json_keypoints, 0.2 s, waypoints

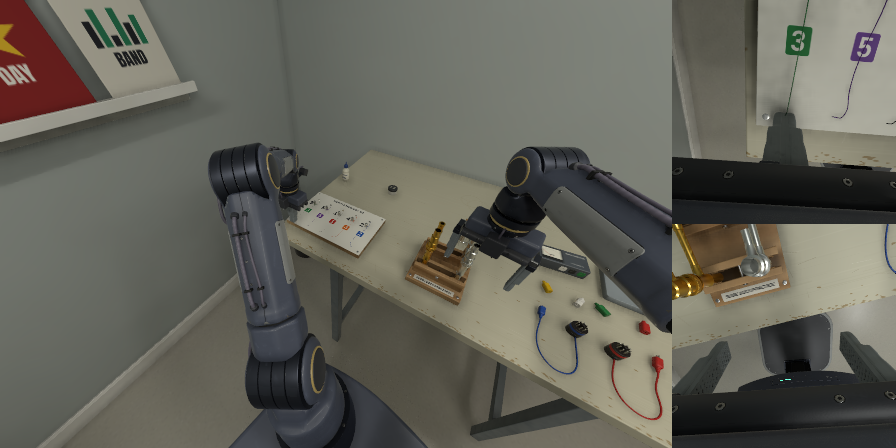R 443 42 1055, 0 0 -100, 0 -100 0, 110. L 378 590 891, 0 1 -100, 17 -99 -1, 0. Camera 32 58 1454, 53 49 -69, 68 -73 0
{"right": {"points": [443.3, 42.6, 1174.7, 443.1, 107.5, 1054.7, 443.1, -22.5, 1054.8]}, "left": {"points": [377.8, 588.9, 1011.3, 379.4, 579.9, 891.2, 376.1, 599.7, 891.4]}}

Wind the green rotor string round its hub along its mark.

{"right": {"points": [443.3, 42.7, 1174.7, 443.2, 107.7, 1054.7, 443.2, -22.3, 1054.7]}, "left": {"points": [372.3, 588.5, 1011.9, 373.7, 578.1, 891.8, 369.9, 600.6, 892.0]}}
